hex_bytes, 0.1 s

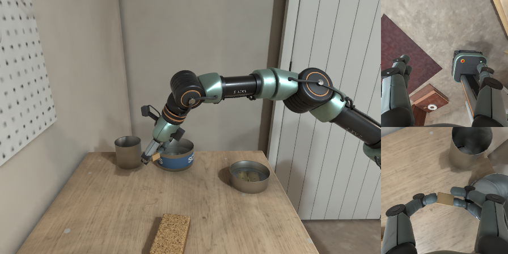R -112 366 647, -44 87 21, 36 -4 93, 24, tips 0 -21 129, 12 18 130, -12 21 131. L 760 450 -57, 0 100 0, -72 0 70, 126, tips 0 75 145, 12 -74 147, -12 -74 147. Camera 446, 0 39 92, 100 0 0

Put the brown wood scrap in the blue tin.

7D89297F083074D800F0080080E8018007F27F38007FF7F4800800800800800800000800800800800800800800800800
